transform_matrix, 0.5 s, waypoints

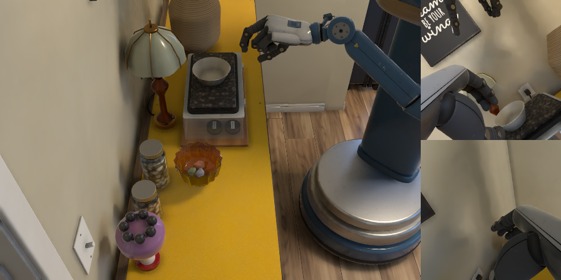R 525 -527 1387, 65 -39 -66, -51 -86 0, 136, tips 21 -15 175, 30 148 177, 6 149 178, -18 150 173, -40 147 146. L 497 -329 1117, 38 -51 -78, -46 62 -63, 44, tips 21 -34 177, 34 -100 178, 9 -99 178, -14 -57 94, -31 -56 84. Camera 1401 446 1972, -45 -51 -73, -72 69 -4
right matrix: 0.564 -0.513 0.647 0.525 -0.337 -0.859 -0.386 -0.527 0.754 -0.001 -0.657 1.387; gripper: 0.136; thumb: 0.021 -0.015 0.175; index: 0.030 0.148 0.177; middle: 0.006 0.149 0.178; ring: -0.018 0.150 0.173; little: -0.040 0.147 0.146
left matrix: -0.802 -0.463 0.378 0.497 -0.597 0.623 -0.505 -0.329 -0.002 -0.631 -0.776 1.117; gripper: 0.044; thumb: 0.021 -0.034 0.177; index: 0.034 -0.100 0.178; middle: 0.009 -0.099 0.178; ring: -0.014 -0.057 0.094; little: -0.031 -0.056 0.084

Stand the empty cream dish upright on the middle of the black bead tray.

right matrix: 0.564 -0.513 0.647 0.525 -0.338 -0.858 -0.386 -0.527 0.754 -0.001 -0.657 1.386
left matrix: -0.803 -0.464 0.373 0.486 -0.596 0.628 -0.501 -0.315 -0.002 -0.625 -0.781 1.125; middle: 0.009 -0.100 0.178; ring: -0.014 -0.058 0.094; little: -0.030 -0.056 0.084
